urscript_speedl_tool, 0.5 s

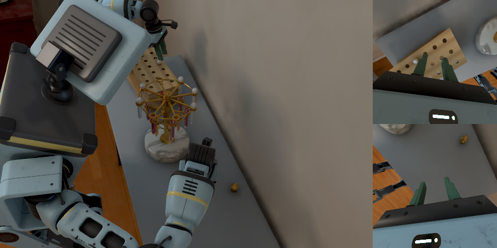R 77 999 659, 1 97 26, 100 0 -7, 45. L -58 1009 1320, 25 97 -9, -33 0 -94, 36. Base. Camera 1220, 3 74 67, 100 -5 0

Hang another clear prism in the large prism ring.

speedl(in_tool([0.000, 0.000, 0.000, 0.00, 0.00, 0.00]), a=5) # right
rq_move(150) # right
speedl(in_tool([-0.106, -0.111, 0.081, -0.06, 0.00, 0.22]), a=5) # left
rq_move(171) # left
set_base([0.000, 0.000, 0.000])
